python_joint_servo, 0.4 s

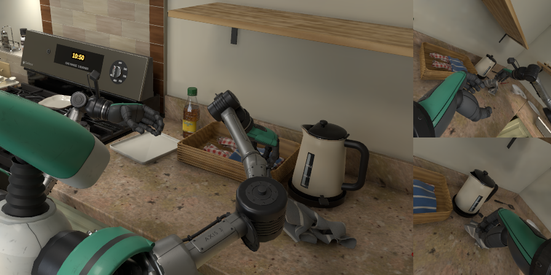R joints 113 27 -84 75 -127 99 -96, 665 -171 1084, 13 -4 -99, 73 -67 12, 0, tips 17 50 120, 25 54 125, 4 51 124, -12 48 122, -28 50 110. L joints 55 19 4 97 83 -88 46, 550 125 1146, -25 -93 -27, -97 25 1, 49, tips 15 -15 124, 21 -79 125, 4 -79 126, -13 -79 121, -27 -81 110. Torso joints 202. Base. Camera -314 -604 1638, 77 48 -42, 55 -84 4
right.servo_j([1.969, 0.471, -1.462, 1.314, -2.212, 1.733, -1.682])
right.gripper.move(0.000)
right.move_thumb(0.017, 0.050, 0.120)
right.move_index(0.025, 0.054, 0.125)
right.move_middle(0.004, 0.051, 0.124)
right.move_ring(-0.012, 0.048, 0.122)
right.move_little(-0.028, 0.050, 0.110)
left.servo_j([0.961, 0.328, 0.072, 1.685, 1.453, -1.534, 0.802])
left.gripper.move(0.049)
left.move_thumb(0.015, -0.015, 0.124)
left.move_index(0.021, -0.079, 0.125)
left.move_middle(0.004, -0.079, 0.126)
left.move_ring(-0.013, -0.079, 0.121)
left.move_little(-0.027, -0.081, 0.110)
torso.move(0.202)
base.move(0.000, 0.000, 0.000)

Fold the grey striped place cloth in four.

right.servo_j([2.017, 0.531, -1.431, 1.424, -2.197, 1.708, -1.756])
right.move_thumb(0.019, 0.068, 0.111)
right.move_index(0.020, 0.038, 0.118)
right.move_middle(0.004, 0.046, 0.121)
left.move_ring(-0.013, -0.080, 0.121)
